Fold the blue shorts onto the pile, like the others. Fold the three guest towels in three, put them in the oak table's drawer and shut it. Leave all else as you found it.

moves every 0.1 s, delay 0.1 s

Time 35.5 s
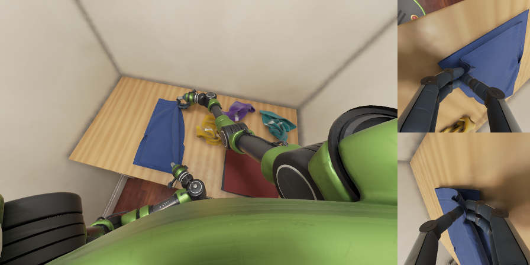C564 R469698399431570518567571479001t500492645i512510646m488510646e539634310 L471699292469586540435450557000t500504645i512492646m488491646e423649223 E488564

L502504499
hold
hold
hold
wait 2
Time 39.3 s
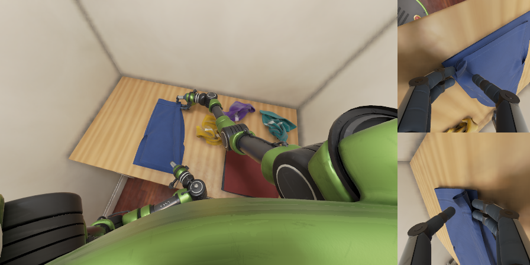C564 R472697399431571518567571478030t500476645i512524646m488523647e541636308 L474699292470587540434451557030t500524645i512477647m488477646e425650224 E488564

R527498493500500499500 L524496494500501499500
R526497493500500497500 L523495494500502498500
R523493492500500495500 L520492495500503497500
R521488492500501494500 L518488496499504495500
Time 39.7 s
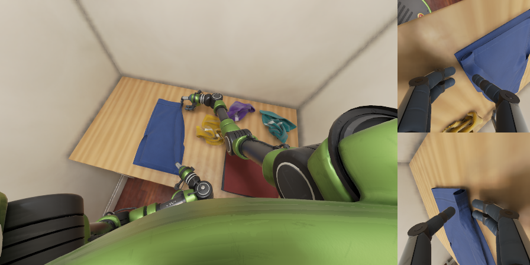C564 R480697397432572518568570479030t500476645i512524646m488523647e544639303 L481698290471587540434452558030t500524645i512477647m488477646e428651227 E488564

R519481491500501494500 L516484497499505494500
R517475491499501493500 L515481498499505494500
R515469491499500493500 L513477499499505494500
R513465490499500493500 L512474500499505494500
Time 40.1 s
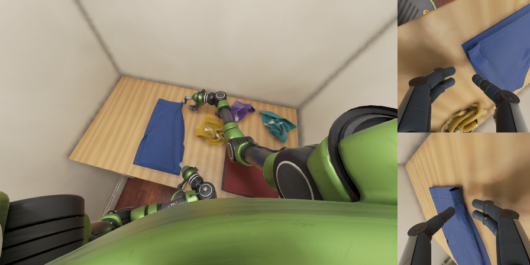C564 R485693395437576518572565478030t500476645i512524646m488523647e546642298 L486694289477589540435456561030t500524645i512477647m488477646e429651228 E488564

R510465491500500494500 L509474501500504495500
R507468491500501494500 L506476501500503495500
R504474493 L504481500500502497500
R502481495499500497500 L502487500500502497500
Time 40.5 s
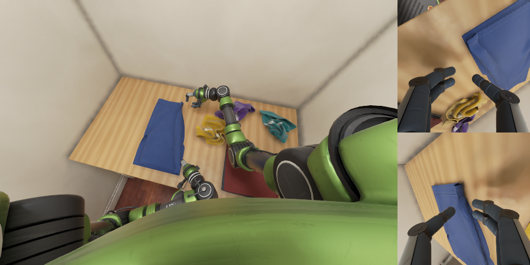C564 R489682392443580518577560477030t500476645i512524646m488523647e547645293 L489686290484590540435460565030t500524645i512477647m488477646e428651227 E488564

R501488497 L501492500
hold
hold
hold
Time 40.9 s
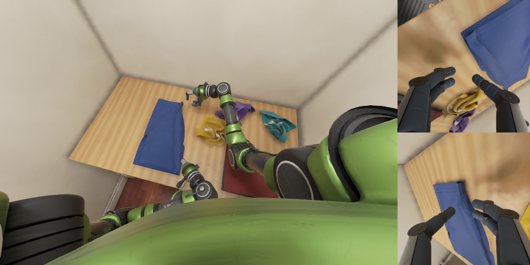C564 R490678391445582517578558477030t500476645i512524646m488523647e547645292 L490683290487591540435462566030t500524645i512477647m488477646e428651227 E488564

hold
hold
hold
R499499499
hold
hold
R499499499
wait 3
R499499499500500499500t500505500i500494500m500495500 L498500501499501500500t500507500i500493500m500493500
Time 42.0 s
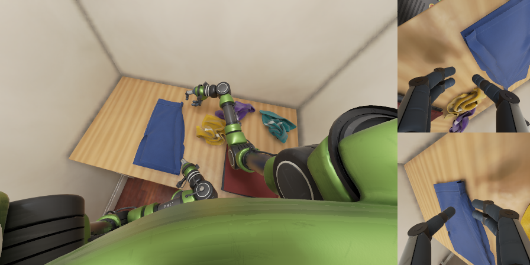C564 R489678391445582517578558477030t500476645i512524646m488523647e547645292 L490683290488591541435462566030t500524645i512477647m488477646e428651227 E488564

R497499500i500490500 L496499503499502500500t500515500i500485500m500485500
R493499500499501497500t500505500i500496500m500495500 L491499508497504501500t500523500i500478500m500477500
R489499500499501496500t500505500i500495500m500495500 L486499512496506501500t500526500i500474500m500474500
R484499500498502493500t500502500i500500501m500498500 L480500518494508501500t500527500i500472500m500472500
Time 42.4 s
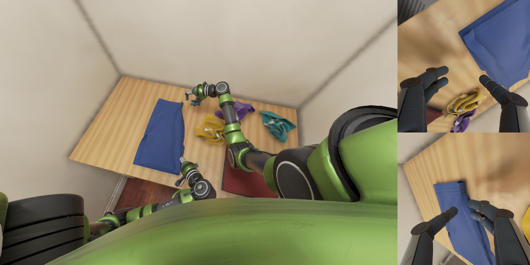C564 R488678392446583517579556476019t500481645i512517646m488518647e547645293 L488683292488591539437463568065t500542646i512460647m488460647e427650226 E488564

R480499500497502492500t500507497i500494498m500494498 L475500522492511500500t500527500i500475500m500475500
R478499500496503491500t500502500i500498500m500497500 L473499525492512500500t500520499i500480499m500480499
R477500500496503491500t500508498i500493498m500493498 L473499525491513501500i500488499m500488499
R478500501496503490500t500514494i500489496m500489496 L474499525491513501500
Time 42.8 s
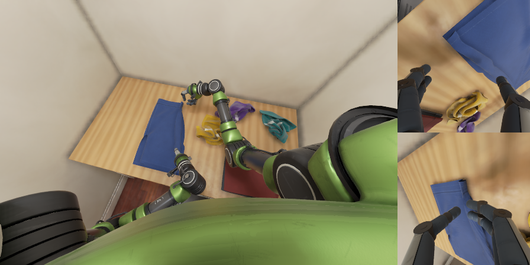C564 R482678392455588515584547472009t500487644i512513646m488513646e543643295 L480683300492595531447470579126t500574645i512428647m488428646e425649219 E488564

R479501501496502490500t500501500i500498500m500498500 L476499524491513501500i500498500
R479501501496502490500t500493503i500505502m500505502 L477499523491513501500
R480501502496502490500 L478499521492513500500
R480501502496503491500t500495502 L479498520492513500500
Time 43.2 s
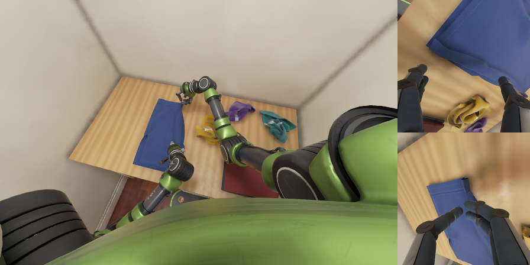C564 R475679392466593511587536468008t500486645i512512646m488512646e538641299 L473683307495598521459479589126t500575645i512426647m488426646e429649214 E488564

R480501502496503491500 L480499519492513501500
R481502502496503491500 L482499518492513501500
R481503503496502490500 L484499517491513501500
R481505503496502490500 L485501516492512500500
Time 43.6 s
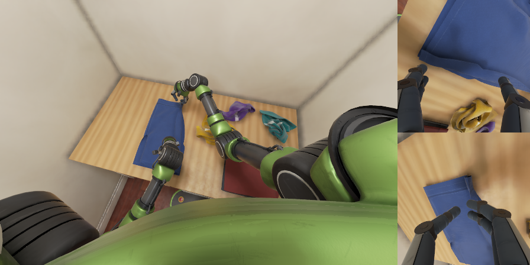C564 R470679393474596508589527464011t500485645i512514647m488514646e534638302 L467683312497599513471486595126t500575645i512426647m488426646e434650214 E488564

R480508503496501489500 L486504515493511500500
R479515504497501489500 L486510514495510499500
R479521504497500489500 L487516513495509499500
R481528503497500488500 L488523511495508499500
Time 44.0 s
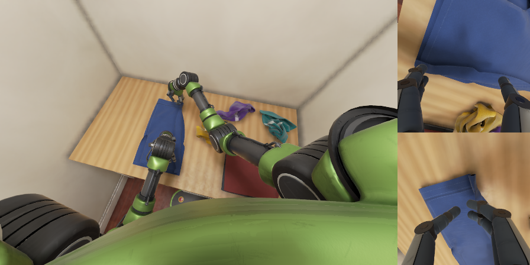C564 R464683395486599504591515462011t500485645i512514647m488514646e528633307 L463685317498600506483494598126t500575645i512426647m488426646e439651217 E488564

R484531502497500489500 L491526509496508499500
R489531501497500491500 L494528506497506499500
R495530500498500493500 L497528503498505499500
R498526499 L499526501
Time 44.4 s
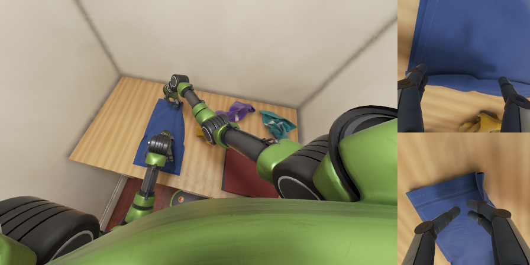C564 R459693396497600500592503461011t500485645i512514647m488514646e520625313 L460693320500600501491499600126t500575645i512426647m488426646e442651219 E488564

R500523498 L500523500
R501516499 L501517499
R501511499 L501512499
hold
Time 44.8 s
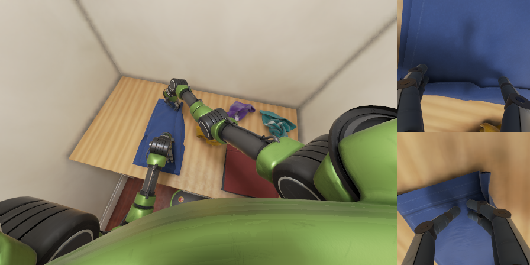C564 R459700396500600500592500462011t500485645i512514647m488514646e517620317 L460700320500600500493500600126t500575645i512426647m488426646e442651218 E488564

hold
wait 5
R502499499
hold
hold
